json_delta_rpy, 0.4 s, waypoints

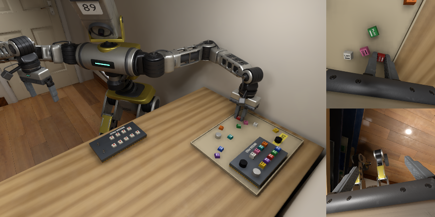R 306 -175 138, 0 0 -100, 0 -100 0, 110. L 31 624 20, 0 0 -100, -46 -89 0, 18. Base. Camera 775 509 563, -76 -26 -59, -32 95 0

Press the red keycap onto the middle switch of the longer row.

{"right": {"position": {"x": 0.1, "y": 0.7, "z": 0.3}, "rotation": {"roll": -0.1, "pitch": 0.0, "yaw": 0.0}}, "left": {"position": {"x": 0.5, "y": -0.8, "z": 5.0}, "rotation": {"roll": 0.0, "pitch": 0.1, "yaw": 0.0}, "grip": 0.08}}
